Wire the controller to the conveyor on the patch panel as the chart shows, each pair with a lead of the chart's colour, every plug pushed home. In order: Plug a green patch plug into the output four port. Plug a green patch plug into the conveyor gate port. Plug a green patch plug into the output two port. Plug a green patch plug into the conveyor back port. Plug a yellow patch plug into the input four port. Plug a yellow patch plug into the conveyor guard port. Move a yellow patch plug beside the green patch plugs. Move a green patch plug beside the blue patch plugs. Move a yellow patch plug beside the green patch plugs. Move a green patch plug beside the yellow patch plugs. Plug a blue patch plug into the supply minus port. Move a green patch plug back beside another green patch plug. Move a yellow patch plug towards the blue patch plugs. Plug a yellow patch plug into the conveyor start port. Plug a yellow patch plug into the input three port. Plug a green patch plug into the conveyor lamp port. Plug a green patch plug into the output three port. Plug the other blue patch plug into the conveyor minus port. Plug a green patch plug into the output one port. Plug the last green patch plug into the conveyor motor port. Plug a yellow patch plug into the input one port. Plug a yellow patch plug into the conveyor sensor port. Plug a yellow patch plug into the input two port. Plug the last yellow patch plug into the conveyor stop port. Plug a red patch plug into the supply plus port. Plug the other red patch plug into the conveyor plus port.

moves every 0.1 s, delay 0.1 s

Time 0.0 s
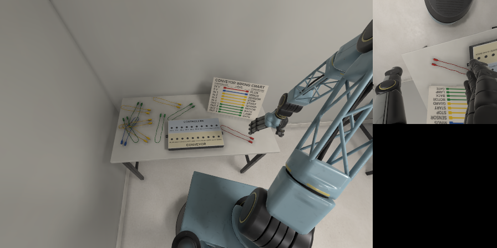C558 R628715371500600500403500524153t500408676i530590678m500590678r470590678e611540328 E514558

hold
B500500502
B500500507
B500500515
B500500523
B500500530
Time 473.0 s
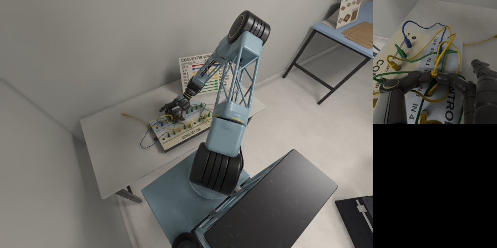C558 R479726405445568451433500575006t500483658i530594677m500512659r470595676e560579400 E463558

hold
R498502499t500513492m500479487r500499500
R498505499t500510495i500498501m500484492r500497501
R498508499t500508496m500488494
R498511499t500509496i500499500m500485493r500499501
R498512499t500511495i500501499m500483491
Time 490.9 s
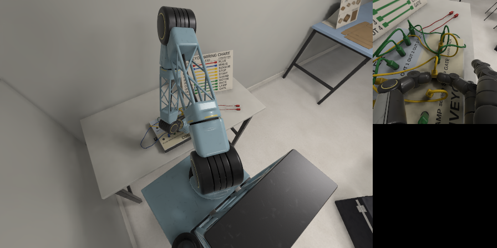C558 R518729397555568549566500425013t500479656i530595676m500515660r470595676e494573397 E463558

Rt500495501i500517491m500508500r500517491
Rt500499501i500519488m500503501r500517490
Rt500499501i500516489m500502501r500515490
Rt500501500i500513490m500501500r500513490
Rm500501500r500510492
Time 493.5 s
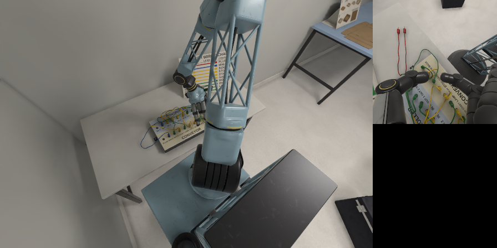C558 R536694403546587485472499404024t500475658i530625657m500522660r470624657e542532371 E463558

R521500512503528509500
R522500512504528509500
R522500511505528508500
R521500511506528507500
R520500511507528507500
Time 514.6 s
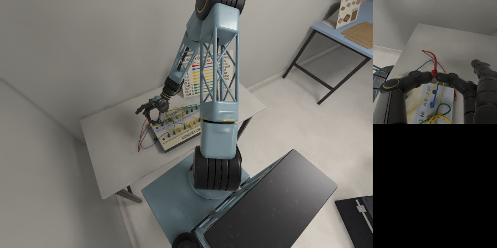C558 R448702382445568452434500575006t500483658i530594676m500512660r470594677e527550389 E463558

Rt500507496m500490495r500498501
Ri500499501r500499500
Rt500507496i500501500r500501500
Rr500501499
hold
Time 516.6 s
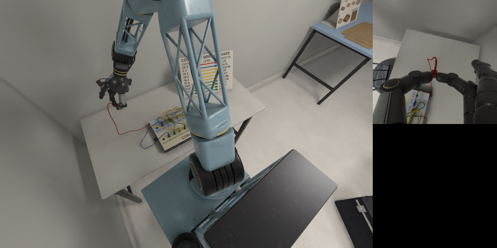C558 R405660383465588469433500574006t500483658i530594676m500512660r470595676e494520350 E463558

R452473500506500494500
R451474500506500494500
R450476500505500494500
R450478500505500494500
R454482500505500495500
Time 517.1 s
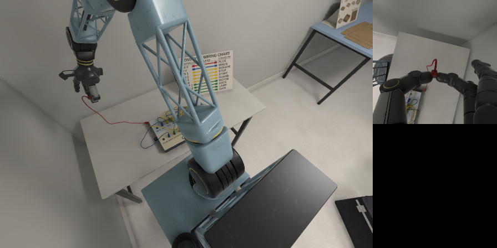C558 R379647383476594477433501574006t500483658i530594676m500512660r470595676e478522342 E463558

R461486500505500496500
R471490500
R480493501502500499500
R490497501t500513492m500480488
R497499500501500500500t500510494i500498501m500484491r500498501
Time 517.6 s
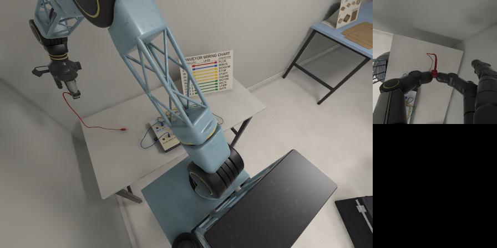C558 R366642383480596482433500574006t500483658i530594676m500512660r470595676e469526341 E463558

Rt500507496i500497502m500490495r500497501
R500499499i500498501r500498501
Ri500501500r500501500
hold
R501501500
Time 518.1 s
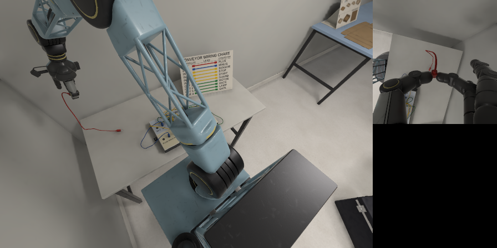C558 R365642383480596483433500574007t500483658i530594677m500513661r470594677e469526340 E463558

R502508500499500501500
R503517499
R505528498498500502500
R508536497497500503500
R513544497496500504500m500488494
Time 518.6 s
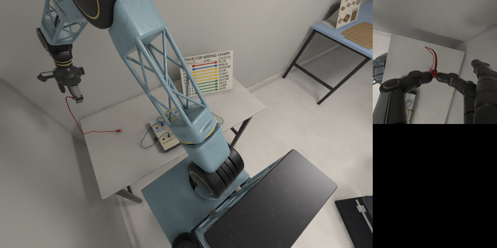C558 R367653382478595480433500574007t500483658i530594677m500513661r470594677e468528344 E463558

R518550496495500505500t500509495m500485492
R522549496495501506500t500510494m500483491
R525545496495501506500t500512493m500481489
R528539497495500506500t500513492m500479487
R532537496495500506500t500514491m500477486
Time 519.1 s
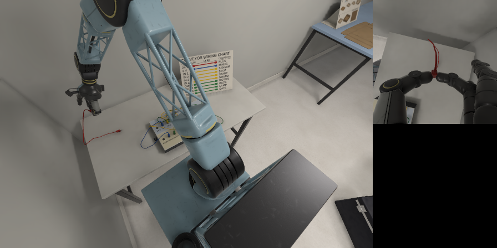C558 R378677380469591472433500574006t500483658i530594677m500512660r470594677e473535358 E463558

R538534497494500507500
R544531496494500507500m500478486
R547527498494500507500e534511529
R549524498494500507500e530510523
R550521499494500506500e537512525
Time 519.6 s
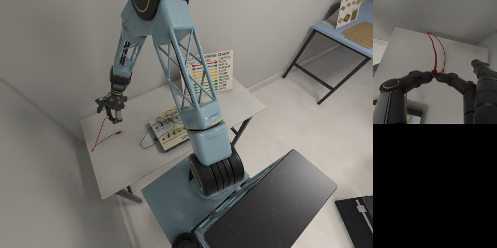C558 R400692378459583463433499574006t500483658i530594677m500512660r470594677e490541374 E463558

R552518501493500506500e546515529
R553514504493500506500e549515527
R552512504494500506500e549514523
R552510504495500505500e549513519
R553509506495501505500e548512515
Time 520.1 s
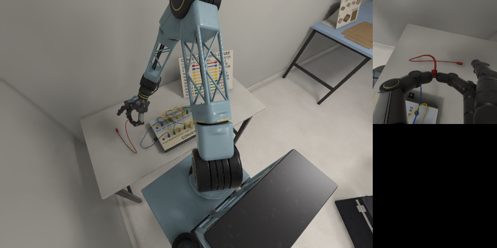C558 R427700380450575456433499574006t500483658i530594677m500512660r470594677e515548386 E463558

R549506507495500504500e541510510
R541504507496500503500
R531502505497500502500
R523501503498500502500m500479487
R513501502t500510494i500498500m500484491r500498500
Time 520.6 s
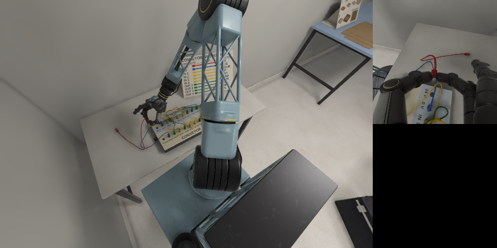C558 R447701382445569452434499575006t500483658i530594677m500512660r470594677e532551390 E463558

R505501501499500500500t500507496i500497501m500489495r500497501
R500500500i500499500m500490495r500499500
Ri500501500
Rr500502499
hold
hold
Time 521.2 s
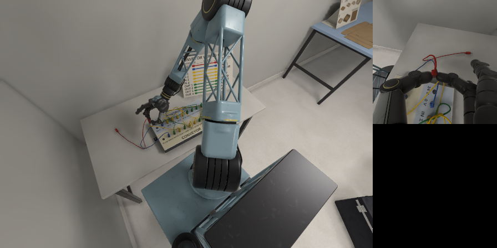C558 R448702383445568452434500575007t500483658i530593677m500513661r470593677e533552390 E463558

R507501507
R517504515
R520520518i500501499m500489494
R517538516
R510545509t500508495m500487493r500501500
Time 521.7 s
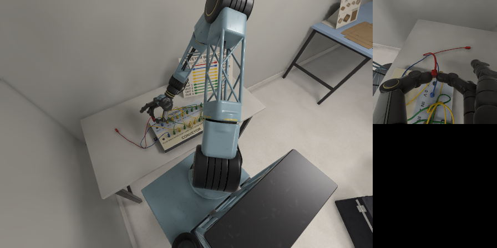C558 R455710389445568451434500575007t500483658i530594676m500512661r470594676e536559394 E463558

R503537504500499500500m500488494
R500522500t500509495m500486492
R500509499t500511494m500484490
Rm500482489r500499500
Rt500507496i500498501m500487493r500498501
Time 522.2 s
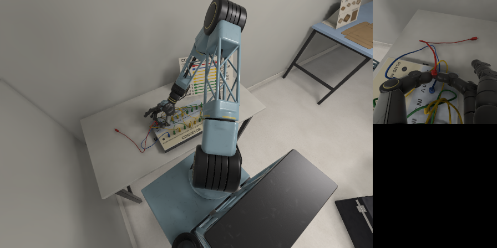C558 R456720390446568451433500574006t500483658i530594676m500512660r470595676e536568399 E463558

Ri500499501m500488494r500499500
hold
Ri500501500
R500502500
R500504500
R500506500
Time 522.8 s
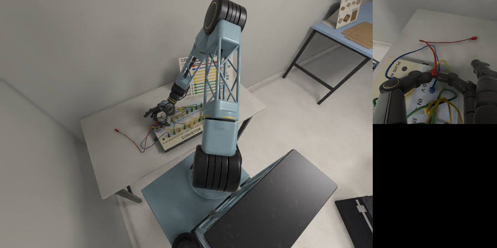C558 R456721390446568451433500574007t500483658i530594677m500512661r470593677e536569400 E463558

R499505500
R497504500
R495503500
R494502500
R495502500
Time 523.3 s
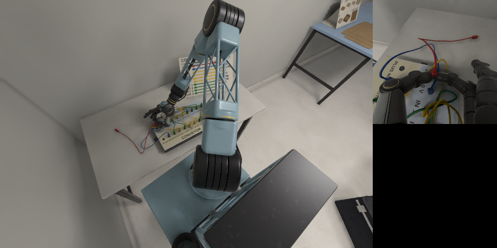C558 R454723390446568451433500574007t500483658i530594677m500512661r470593677e535571401 E463558

R497502500
R499503500
R500503500
R500503500
R500502500
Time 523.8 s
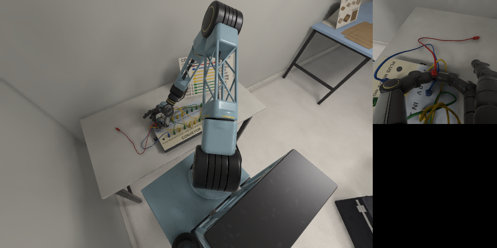C558 R454724390446568451433500574007t500482658i530594677m500512661r470593677e534572401 E463558

R500503500
R500503500
R500503500
R500503500
R500503500
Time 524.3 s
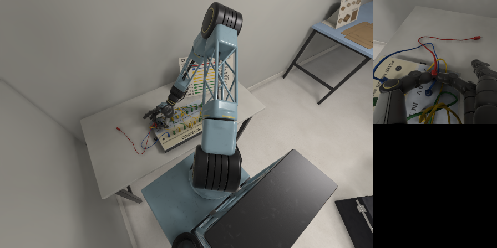C558 R454726390446568451433500574007t500482658i530594677m500512660r470593677e534574402 E463558

R500504499t500509496m500486492r500501500
R500504499t500510495m500483491
R500505499t500512494m500481489
R500504499t500513493m500479487
R500500500t500514492m500477486
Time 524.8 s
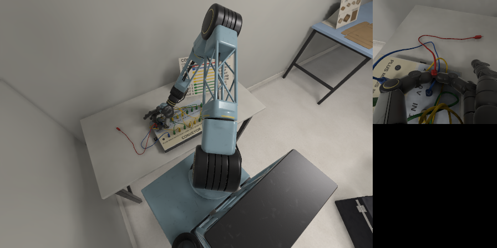C558 R454727390446568451433500574006t500483658i530594677m500512660r470595676e535575403 E463558

Rt500515491m500476485
hold
hold
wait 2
R499502499t500514492m500478486
R499505499t500511494i500497501m500483490r500497501
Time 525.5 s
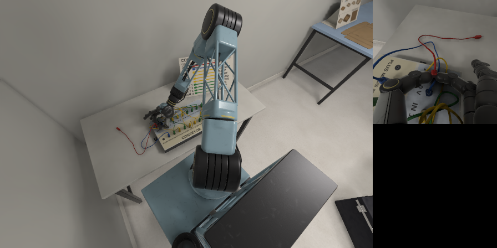C558 R454727390446568451433500574006t500483658i530594677m500512660r470595676e535575403 E463558

R499508499t500508496m500487493
R499510499t500510495i500499500m500485492r500498501
R498511499t500511494m500482490r500501500
R498510499t500513494i500502499m500480489
Rt500514493m500478488
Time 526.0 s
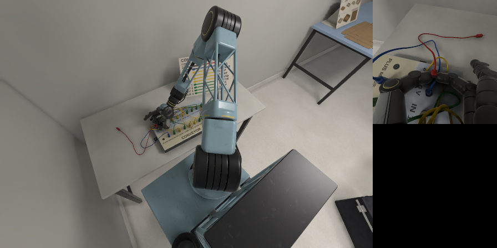C558 R453729390446568451433500574006t500482657i530593677m500512659r470594677e534577404 E463558

Rt500516492m500477486r500501499
hold
Ri500501500
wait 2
R498503498t500514493i500503499m500479488r500503499
R498499498t500507496i500514492m500490494r500514493
R498499498t500498499i500517491m500504499r500519489
Rt500495501i500521487m500509501r500521487
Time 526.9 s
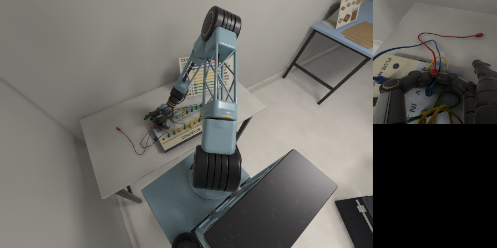C558 R454729389446568451433500574006t500482658i530602673m500512659r470602673e535576403 E463558

Rt500494501i500518487m500510502r500518487
Rt500495501i500512490m500509502r500512491
Ri500508493m500503500r500507494
Rt500499500
R501498501
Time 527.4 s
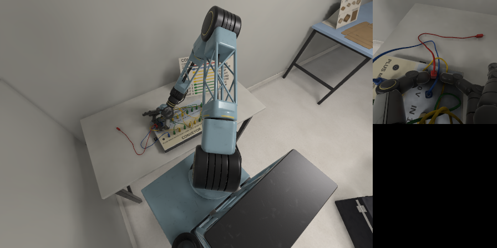C558 R453729389446568451433500574023t500476658i530624658m500522660r470624658e535577403 E463558

R504488504t500499500m500501500
R508474508
R507457512501498499500
R502447514503495498500
R486453509506489495500
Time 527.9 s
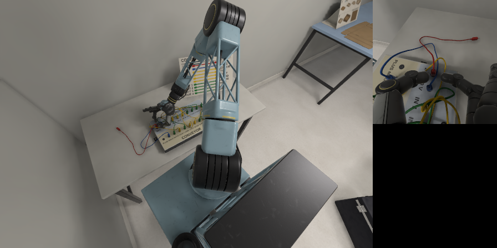C558 R455716393447569451432499573024t500476658i530625657m500523660r470625657e534562396 E463558

R472467502509484492500e451461476
R463482497512481491500e442472479
R462490495513480491500
R463495493514480492500m500499500
R463498493515480494500
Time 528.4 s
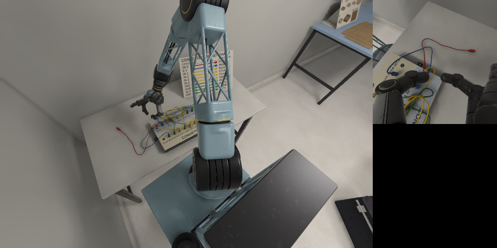C558 R441703393471584454413498550024t500476658i530625657m500523660r470625657e506547384 E463558

R463500493516479495500
R464500494517479496500
R463500493518479496500
R462500494519479498500
R461500494519478500500
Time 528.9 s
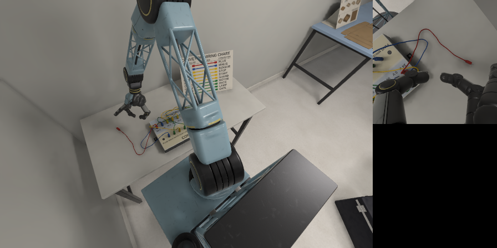C558 R423704391492596473401495514023t500475658i530625657m500522660r470625657e481541370 E463558

R462500495519477501500
R462500495519478502500
R462500495519478504500
R463502495519478506500
R464505496518477508500
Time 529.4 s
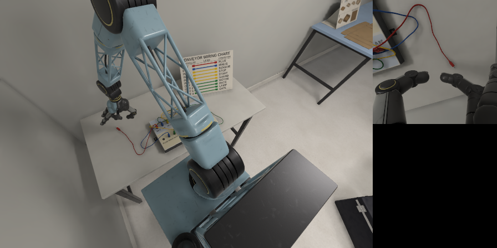C558 R403704389492600503404493473023t500475658i530625657m500522660r470625657e463538353 E463558

R463511497517478509500
R463522497516478511500
R467536497514481510500
R475551498510487508500
R484555499506493505500
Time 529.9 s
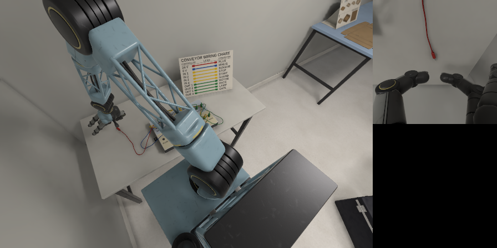C558 R384714388472594522422491438023t500475658i530625657m500522660r470625657e442549341 E463558

R493548500503497503500
R499532501
R502515501
R502504500
hold
